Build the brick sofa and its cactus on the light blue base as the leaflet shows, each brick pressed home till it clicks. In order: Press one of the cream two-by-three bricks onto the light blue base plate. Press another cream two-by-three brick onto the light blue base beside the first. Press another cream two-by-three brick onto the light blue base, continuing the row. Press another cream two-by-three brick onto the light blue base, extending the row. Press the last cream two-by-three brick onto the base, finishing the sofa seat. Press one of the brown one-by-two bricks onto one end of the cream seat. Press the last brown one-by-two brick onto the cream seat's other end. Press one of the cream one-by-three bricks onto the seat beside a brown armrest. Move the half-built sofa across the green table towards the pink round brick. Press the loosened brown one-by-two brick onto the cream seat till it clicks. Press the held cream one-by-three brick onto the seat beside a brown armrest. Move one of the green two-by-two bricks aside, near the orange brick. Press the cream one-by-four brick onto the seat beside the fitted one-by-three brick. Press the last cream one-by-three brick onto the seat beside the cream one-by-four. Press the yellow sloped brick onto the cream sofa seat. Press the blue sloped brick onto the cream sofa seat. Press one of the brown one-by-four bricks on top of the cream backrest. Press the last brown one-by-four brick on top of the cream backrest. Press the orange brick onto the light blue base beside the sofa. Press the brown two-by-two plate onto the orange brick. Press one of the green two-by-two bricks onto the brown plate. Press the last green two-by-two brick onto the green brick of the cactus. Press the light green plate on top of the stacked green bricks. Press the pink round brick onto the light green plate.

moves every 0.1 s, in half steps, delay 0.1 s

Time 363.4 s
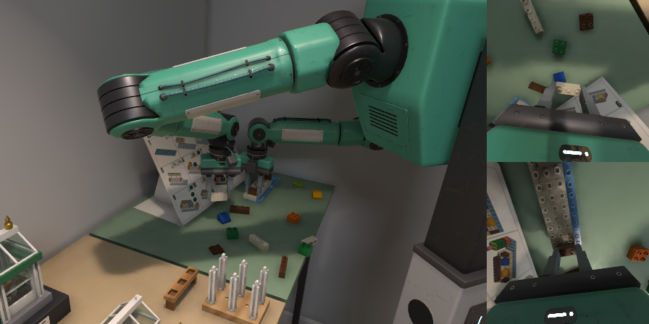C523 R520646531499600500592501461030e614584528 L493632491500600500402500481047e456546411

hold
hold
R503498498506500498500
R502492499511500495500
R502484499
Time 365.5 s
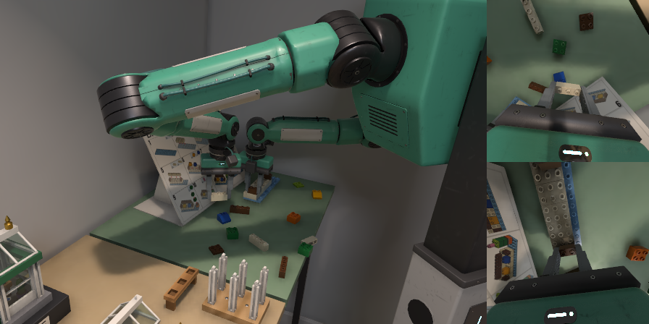C523 R520645531502600505592500461030e612582529 L493632491500600500402500481047e456546411

R502506499
R504508499
R504512499
R504512499500500500500
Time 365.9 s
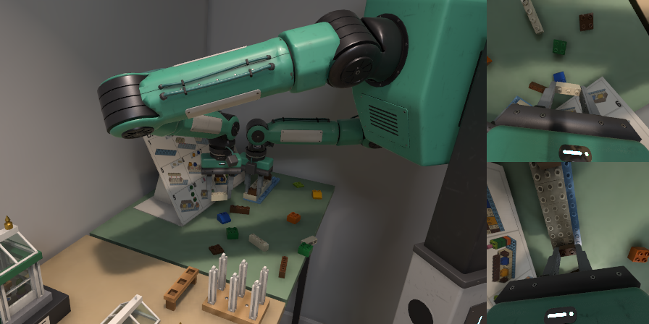C523 R520646531501600505592501461030e612582528 L493632491500600501402500481047e456546411

R504506499
R502500499
R502498499
hold
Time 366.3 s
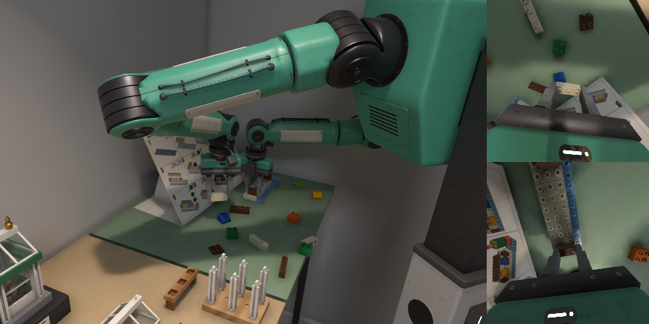C523 R520646531501600505592501461030e612582528 L493632491500600500402500481047e456546412

R504498499
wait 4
R503500498
hold
hold
R504508499
R506516498
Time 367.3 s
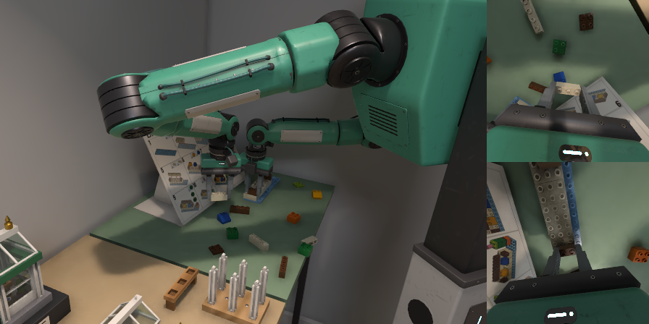C523 R520646531501600505592501461030e612583528 L493632491500600501402500481047e456546411

R506520498
R506522498
R504512499
R504500499499500498510
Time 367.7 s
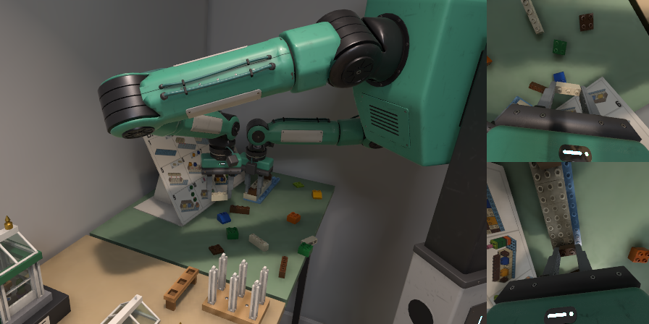C523 R520646531501600506592501461030e612582528 L493632491500600501402500481047e456546412

R504498499500500500507
hold
R503496498500500500500
hold
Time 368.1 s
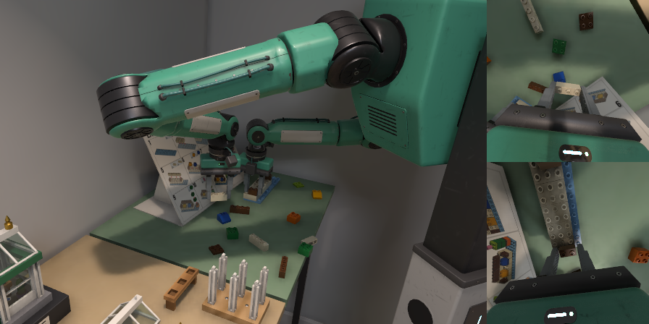C523 R520646531501600505592501461037e613583528 L493632491500600500402500481047e456546411

hold
hold
R503474498
R508450490498500501512
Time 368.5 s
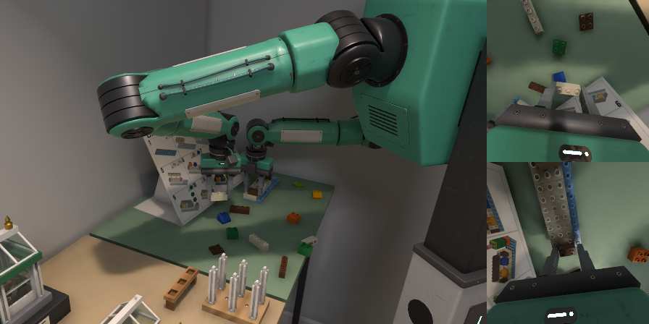C523 R520646531502600505592501461037e612583528 L493632491500600501402500481047e456546411

R525446458492502503500
R545460425486504505500
R561478394483506507500
R569492379480506509500
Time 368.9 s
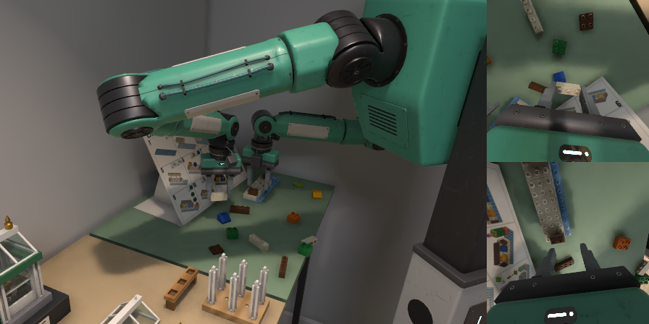C523 R524636523499600500592501460049e618586530 L493632491500600500402500481047e456546411

R574500368477506509500
R573500371477508509500 L504498502498498501500
R572502369477508509500 L513498518500488500500
R572506369478506510500 L524498542500474500500e504532541
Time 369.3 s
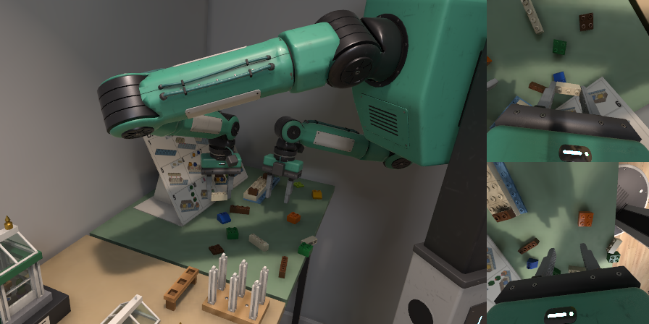C523 R539635497492599486590501456049e633598523 L493632491500600500402500480047e456546412

R568518377480506509500 L539498573500456500500
R565530387480506509500 L551498601500440500500
R550536414483504507500 L562500617500430500500
R534534444491502504500 L565504621498428501500
